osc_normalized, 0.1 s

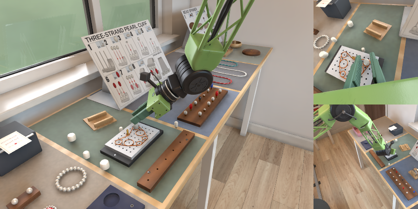R 1059 -82 55, 67 35 -66, 50 -86 5, 23. Camera 673 360 446, 48 -72 -50, -84 -54 -2

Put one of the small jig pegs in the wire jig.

[0.019, -0.002, 0.006, -0.060, 0.056, -0.058, 0.50]
